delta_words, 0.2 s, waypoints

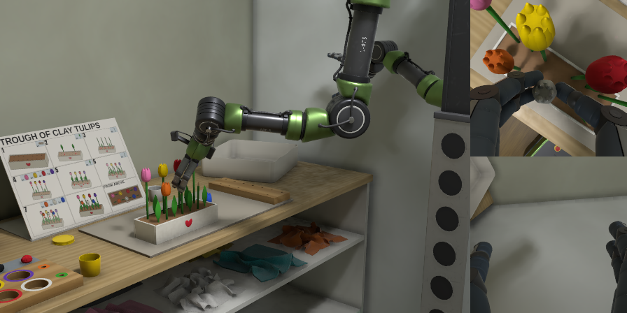R 355 238 2222, -60 12 79, -7 -99 9, 126, tips 0 -75 146, 12 74 147, -12 74 147. L -148 467 1626, -44 89 6, 19 3 98, 14, tips 0 14 143, 12 -14 145, -12 -20 146. Base. Camera 611, 0 23 97, 100 0 0

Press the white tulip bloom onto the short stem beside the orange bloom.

R left 3 tipaway 0t500500500i500500500m500500500 L right 1 away 1 tipright 1 close 14t500472484i500525488m500528488
